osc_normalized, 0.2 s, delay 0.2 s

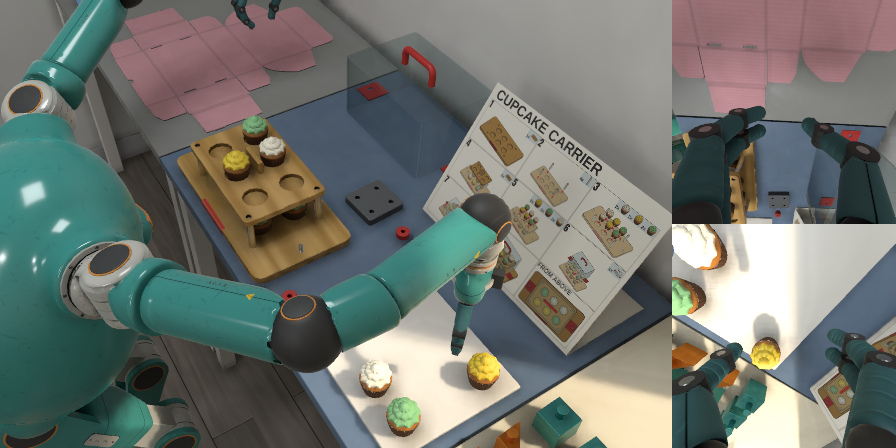R 540 -474 115, 0 0 -100, 75 66 0, 94, tips 0 -56 145, 12 55 147, -12 55 147. L 624 399 202, -1 0 -100, 100 0 -1, 39, tips 0 28 145, 12 -28 147, -12 -28 147. Base. Camera 27 -941 1044, 35 59 -73, 86 -52 -1

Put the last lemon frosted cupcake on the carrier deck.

[0.012, -0.089, -0.018, 0.000, 0.000, 0.000, -0.49, 0.000, 0.000, 0.000, 0.000, 0.000, 0.000, 0.000, 0.000, 0.000, 0.000, 0.000, 0.000, 0.000, 0.000, 0.000, 0.37, 0.000, 0.000, 0.000, 0.000, 0.000, 0.000, 0.000, 0.000, 0.000, 0.000, 0.000, 0.000]
